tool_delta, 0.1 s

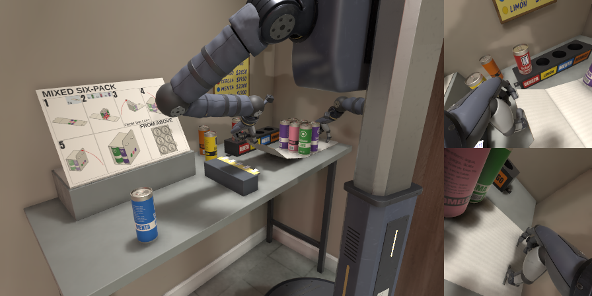R 492 441 1345, 11 99 9, -64 0 77, 46, tips 14 5 121, 15 88 123, 6 44 74, -10 40 66, -21 39 60. L 100 359 1068, 26 94 22, 64 0 -76, 12, tips 18 -28 106, 17 -65 109, 6 -44 65, -11 -42 58, -22 -41 53. Base. Camera 1254, -1 33 94, 100 3 0

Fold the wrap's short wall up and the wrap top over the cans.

R499500501500500500499t501501500i500501500m500500500r500500500l500500500 L540500473500510500496t499499500i501506497m500500500r500500500l500500500 B500500500
